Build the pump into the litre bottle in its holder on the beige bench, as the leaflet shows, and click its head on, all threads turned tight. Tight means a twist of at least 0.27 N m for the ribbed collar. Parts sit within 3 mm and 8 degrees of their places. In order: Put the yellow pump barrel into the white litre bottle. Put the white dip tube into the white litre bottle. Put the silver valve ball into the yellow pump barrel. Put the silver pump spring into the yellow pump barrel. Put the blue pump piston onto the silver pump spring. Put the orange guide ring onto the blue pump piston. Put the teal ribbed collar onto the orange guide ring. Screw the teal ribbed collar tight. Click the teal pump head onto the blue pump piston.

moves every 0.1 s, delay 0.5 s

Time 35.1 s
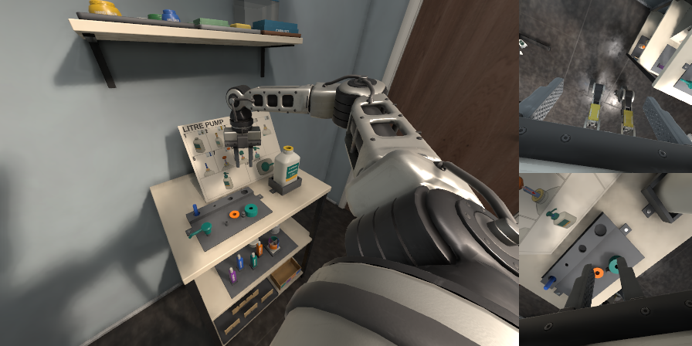C533 R486576377500600500600500510032e549517344 L396534273500600500565500576110e403491202 E451534

R460524478
R468526482
R478528488
R489526494
R497521498
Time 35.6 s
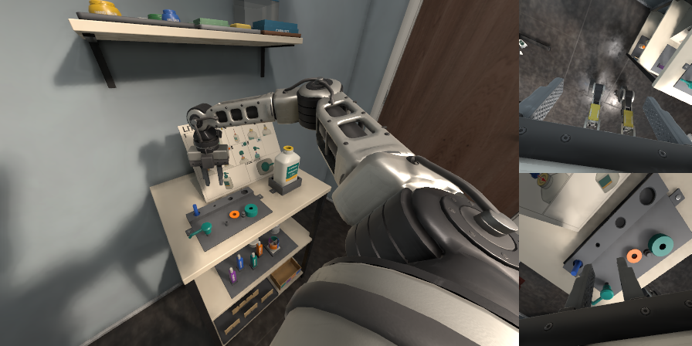C533 R462586364500600500600500510032e530517345 L396534273500600500565500576110e403491202 E451534

R500512500
hold
hold
hold
hold
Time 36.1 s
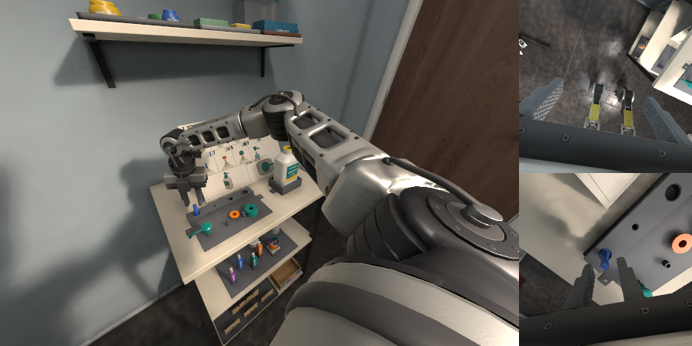C533 R447601355500600500600500509032e515524343 L396534273500600500565500576110e403491202 E451534

R500500500500500500477
hold
hold
hold
hold
R500500500500500500497
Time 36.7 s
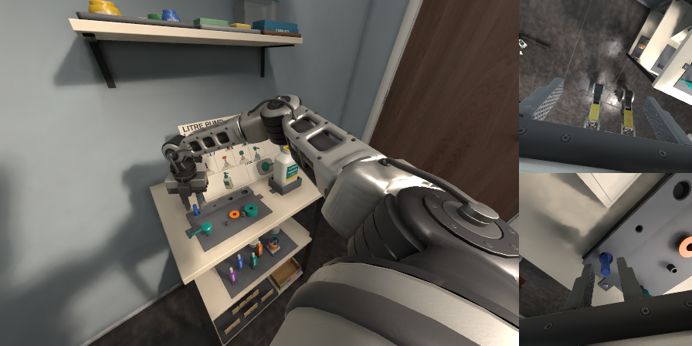C533 R447603355500600500600500510032e515525343 L396534273500600500565500576110e403491202 E451534

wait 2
R500488500
R502476501
R509471505
R518472510e520486503
R529473517e530484503
R537473521
R541474523
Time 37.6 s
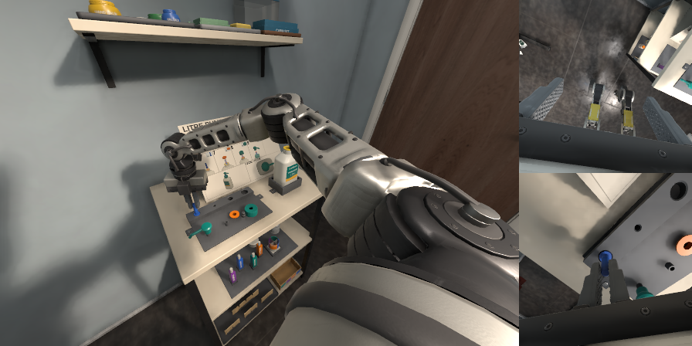C533 R448598356500600500600500510011e516523343 L396534273500600500565500576110e403491202 E451534

R542475523
R542477523
R543477524
R543478524
R543478524
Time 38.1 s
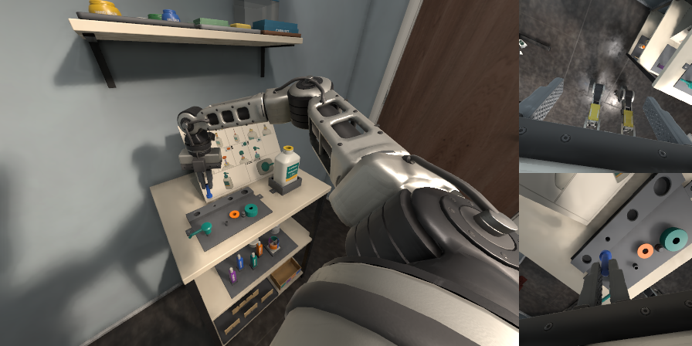C533 R461584363500600500600500510011e528517344 L396534273500600500565500576110e403491202 E451534

R543479524
R543479524e522500495
R543480525e519497494
R543480525
R543481524
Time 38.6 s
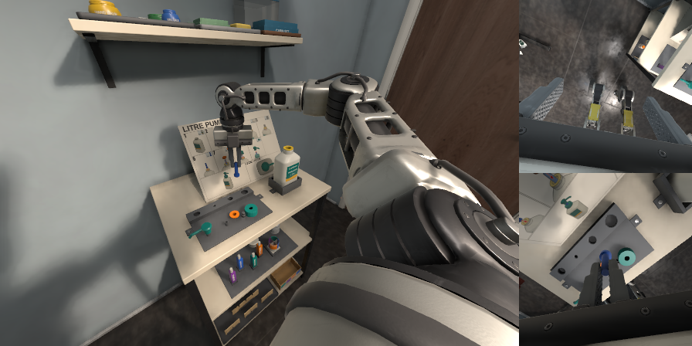C533 R484572376500600500600500510011e547516344 L396534273500600500565500576110e403491202 E451534

R544483524
R543485524
R539488522
R530494518
R521499512
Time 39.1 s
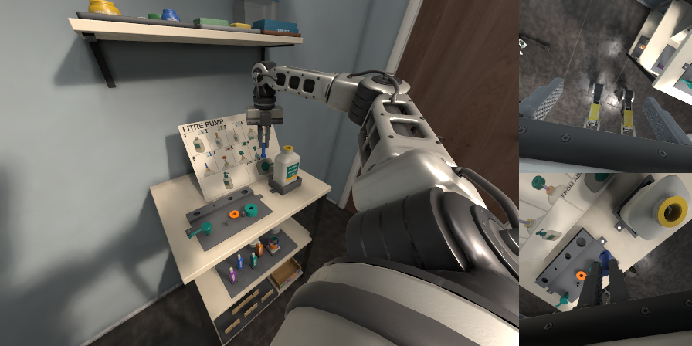C533 R507560389499600500600500510011e559516341 L396534273500600500565500576110e403491202 E451534

R511501506
R504501502
hold
hold
R499505500
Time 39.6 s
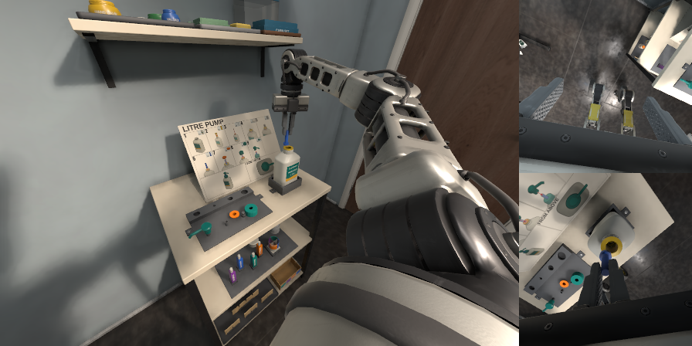C533 R527555400499600500600501510011e563516340 L396534273500600500565500576110e403491202 E451534

R499510501
R500512501
R500512500
R499511499
R500510500
R500506500
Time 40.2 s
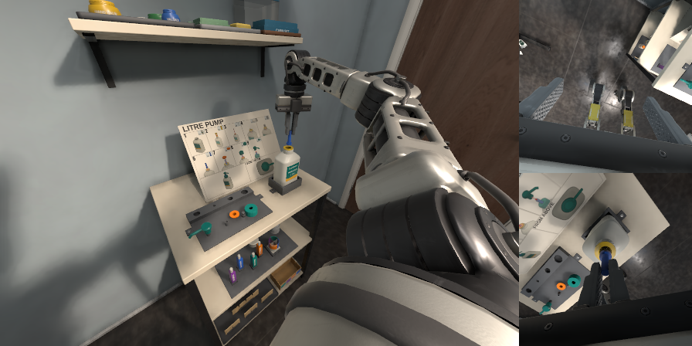C533 R529556401500600500600500510011e563517340 L396534273500600500565500576110e403491202 E451534

hold
R500500500
hold
hold
hold
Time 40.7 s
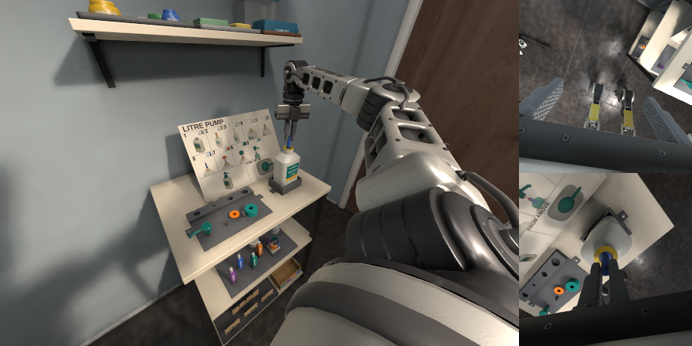C533 R529562402500600500600500510011e564519340 L396534273500600500565500576110e403491202 E451534

R500500500500500500535
hold
hold
hold
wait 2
R499487500
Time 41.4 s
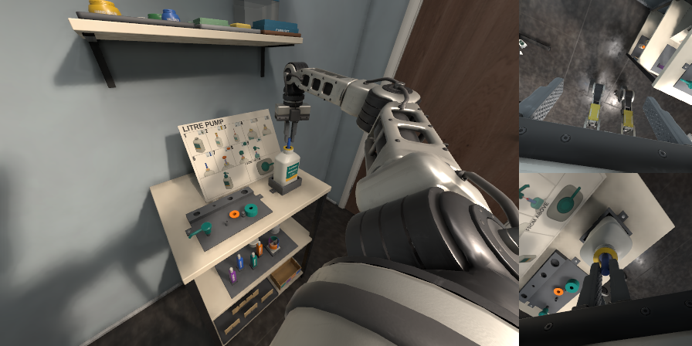C533 R529562402500600500600500510026e564519340 L396534273500600500565500576110e403491202 E451534

R498477498
R491479492500504500500
R483491484500509500500
R474507476500514500500e507502498
R468521470500518500500e508505498
R466530468499520500500e505507499
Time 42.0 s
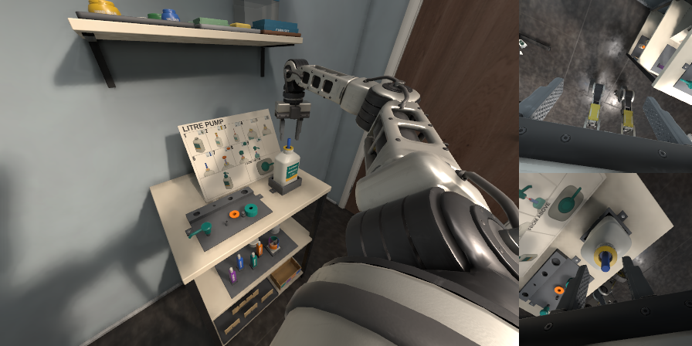C533 R529557401500600500600500510046e564518340 L396534273500600500565500576110e403491202 E451534

R466534468499521500500e500506501
R466536469500521501500
R467536470500521501500
R468537470500521500500
R468538470500521500500
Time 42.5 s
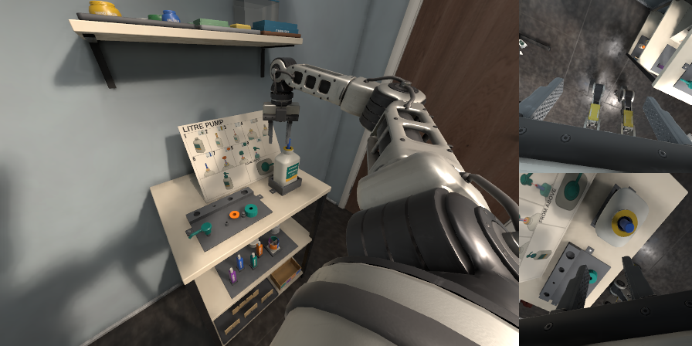C533 R517561390500600501599500487046e566519339 L396534273500600500565500576110e403491202 E451534

R469538471500521501500
R469538472499521501500e478499507
R470537472499521501500e474503508
R471535474500520500500e474509508
R477529478500516500500
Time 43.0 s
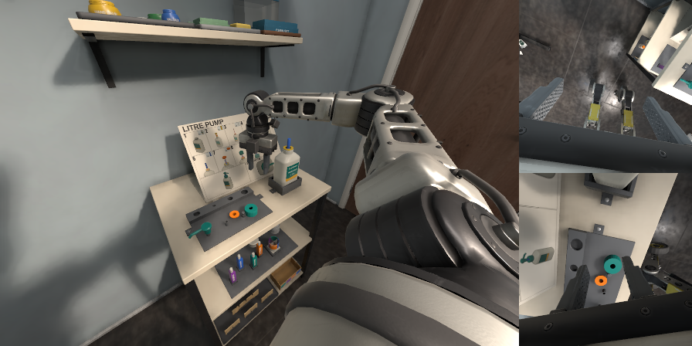C533 R497582372501600501585500447046e562521341 L396534273500600500565500576110e403491202 E451534

R484521485500512501500
R492511492
hold
R500500500500500500500
hold
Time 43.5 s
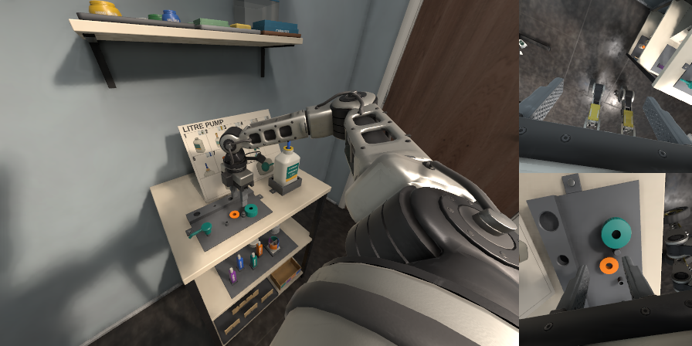C533 R483600359501600500563499422046e551523344 L396535273500600500565500576110e403491202 E451534

R500501500
R500508500
R500515500
R501517501
R500514501
R500508500
hold
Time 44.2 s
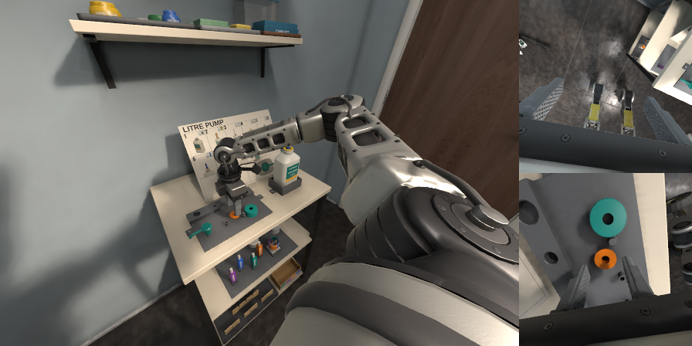C533 R480605356500600500556500417046e546526345 L396535273500600500565500576110e403491202 E451534

hold
R500500500500500500484
hold
hold
hold
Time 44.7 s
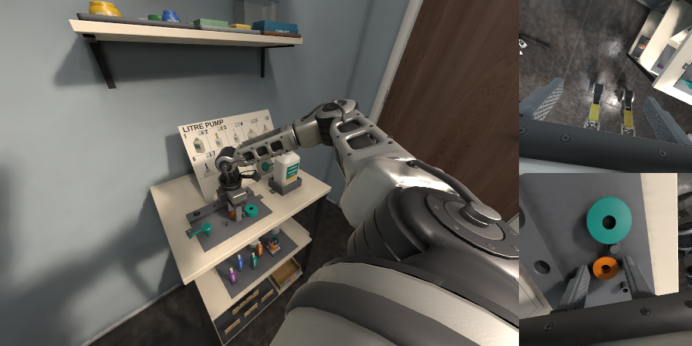C533 R480612356500600500556500417046e545528346 L396535273500600500565500576110e403491202 E451534

hold
R500500500500500500496
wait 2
R500486500
R502470502
R507457507
R514452513
R521452519e523487493
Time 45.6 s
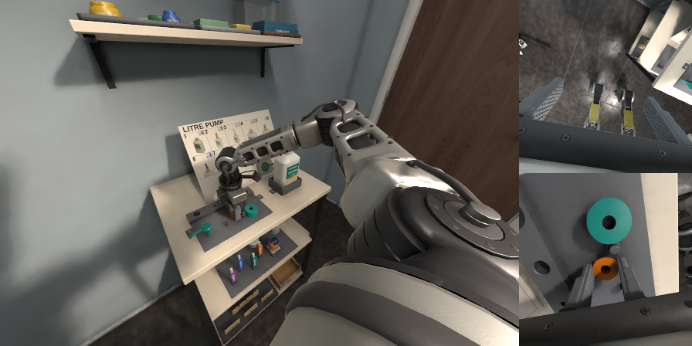C533 R480612356500600500556500417032e545528346 L396535273500600500565500576110e403491202 E451534

R525455523
R528458526
R530460528
R531463529
R532465530
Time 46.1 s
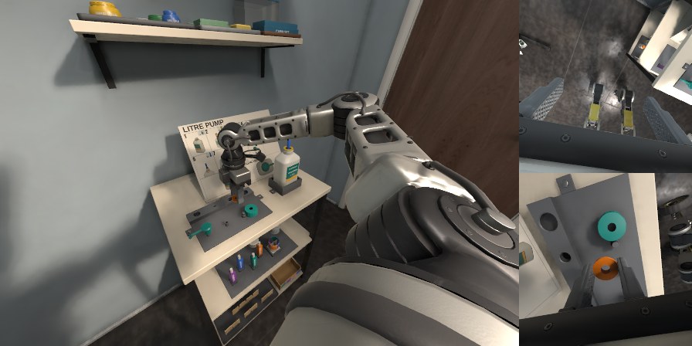C533 R484593360500600500556500417032e552523344 L396535273500600500565500576110e403491202 E451534

R534467532
R535469533
R536472534
R537475534e498490499
R536479534e495490500
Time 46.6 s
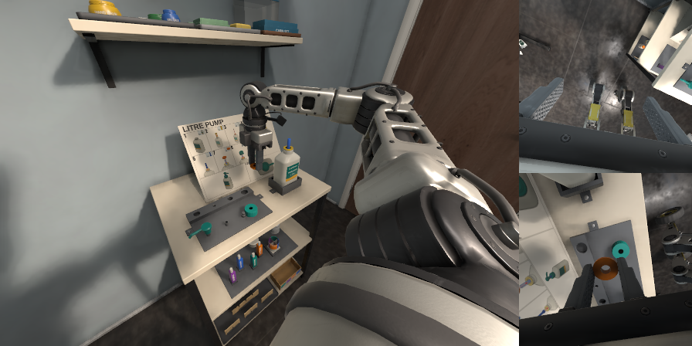C533 R502568376500600500556500417032e564520340 L396534273500600500565500576110e403491202 E451534

R534484532
R526497525
R516506517
R508507509
hold
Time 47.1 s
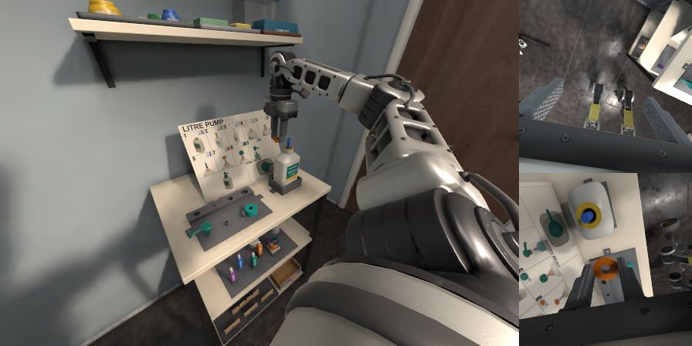C533 R519555392500600499556500417032e565518339 L396534273500600500565500576110e403491202 E451534

hold
hold
R499505500
R499510500
R500512500
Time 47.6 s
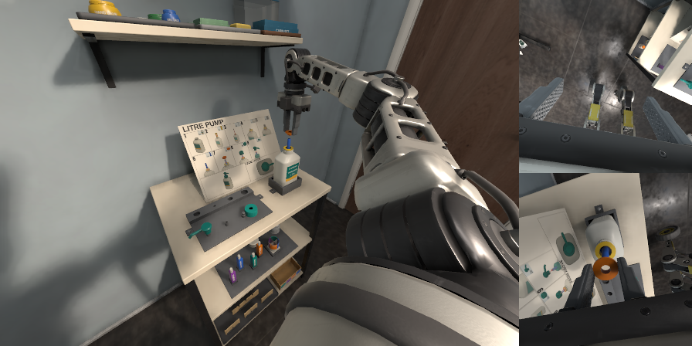C533 R529554402500600500556500417032e562517340 L396534273500600500565500576110e403491202 E451534

R500512500
R501513500
R500515500
R500516500
R501515500
R501513500
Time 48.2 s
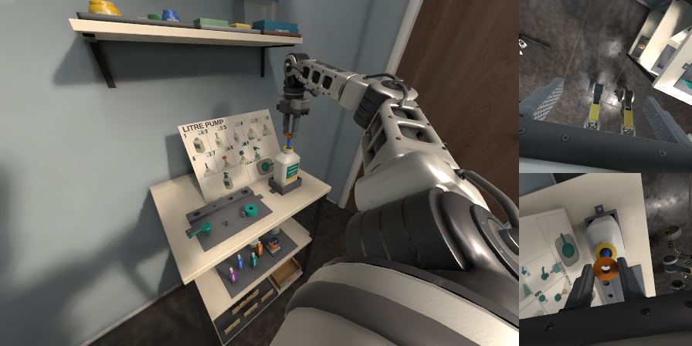C533 R529558402500600500556500417032e563518340 L396534273500600500565500576110e403491202 E451534

R500510500
R499506500
R498504500
hold
hold
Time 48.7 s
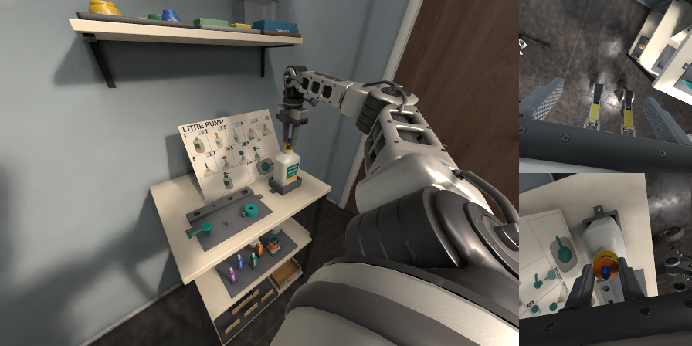C533 R530566402500600500556500417032e565521340 L396534273500600500565500576110e403491202 E451534

hold
R500500500500500500528
hold
hold
hold
